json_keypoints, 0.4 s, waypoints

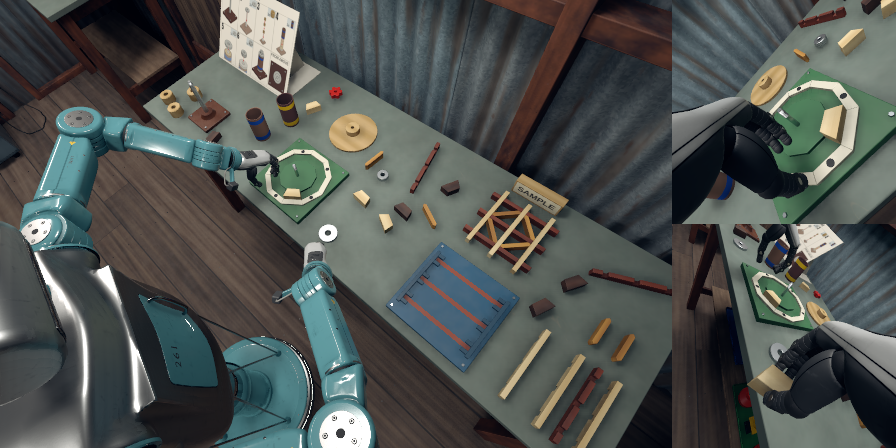R 462 22 101, 1 7 -100, 52 85 6, 23, tips 15 27 124, 22 64 126, 4 65 125. L 486 362 91, 0 0 -100, -99 -13 0, 40, tips 15 -19 124, 21 -74 125, 4 -74 126. Base. Camera 408 -329 967, 16 44 -88, 83 -54 -12
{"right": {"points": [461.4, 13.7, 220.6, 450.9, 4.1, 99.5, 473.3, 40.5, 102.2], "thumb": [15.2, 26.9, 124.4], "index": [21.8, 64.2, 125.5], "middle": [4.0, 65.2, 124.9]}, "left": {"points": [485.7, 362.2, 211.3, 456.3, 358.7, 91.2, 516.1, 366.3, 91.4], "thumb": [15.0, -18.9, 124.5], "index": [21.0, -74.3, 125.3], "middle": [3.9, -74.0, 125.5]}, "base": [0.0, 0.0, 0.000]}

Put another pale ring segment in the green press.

{"right": {"points": [397.6, 28.9, 212.3, 395.4, 29.4, 91.5, 398.3, 56.9, 94.8], "thumb": [17.2, 44.8, 119.5], "index": [20.5, 52.1, 121.5], "middle": [4.2, 59.4, 122.8]}, "left": {"points": [458.1, 399.3, 210.2, 430.3, 408.6, 90.0, 487.3, 389.6, 90.4], "thumb": [14.8, -19.2, 124.4], "index": [21.0, -74.7, 125.3], "middle": [3.9, -74.6, 125.5]}}
